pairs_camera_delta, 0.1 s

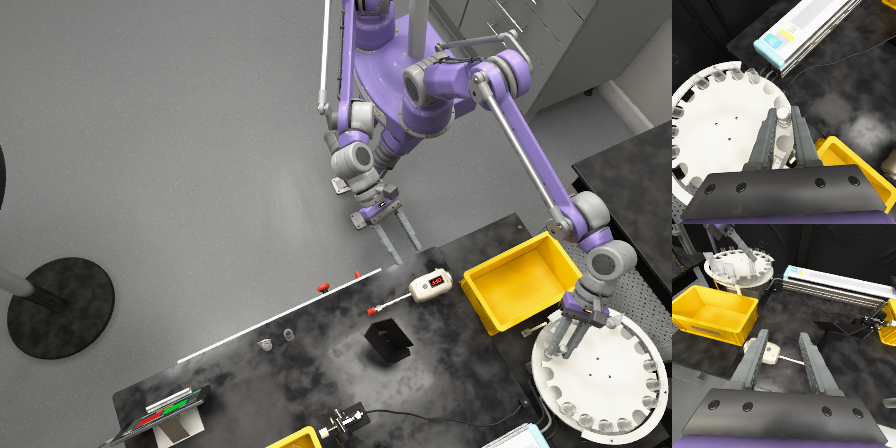R 159 63 1062, 52 83 19, -79 55 -25, 46. L 481 273 1020, -19 85 49, -96 -27 10, 20. Camera 1208, 1 -40 -92

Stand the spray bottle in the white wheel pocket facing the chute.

L: position x=+0 y=+1 z=+3 grip=-7
